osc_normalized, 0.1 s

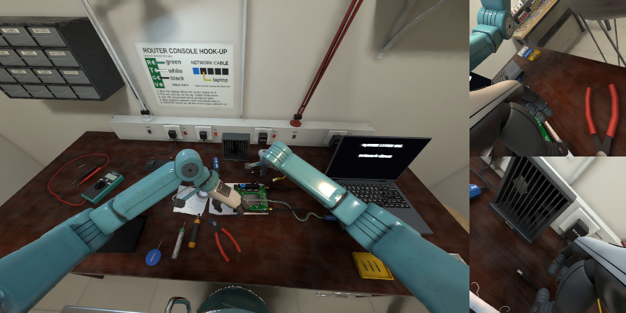R 596 -86 790, -1 0 -100, 100 2 -1, 13, tips 17 26 106, 18 65 107, 7 44 74. L 384 37 823, 0 0 -100, 16 99 0, 46, tips 15 -17 124, 21 -77 126, 4 -78 125. Base. Head 3 47. Camera 163 5 1324, 68 4 -73, 6 -100 0

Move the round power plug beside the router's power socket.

[0.018, 0.024, -0.016, 0.000, 0.000, 0.000, 0.95, 0.000, 0.000, 0.000, 0.000, 0.000, 0.000, 0.000, 0.000, 0.000, 0.000, 0.000, 0.000, 0.000, 0.000, 0.000, 0.04, 0.000, 0.000, 0.000, 0.000, 0.000, 0.000, 0.000, 0.000, 0.000, 0.000, 0.000, 0.000, 0.000, 0.000]
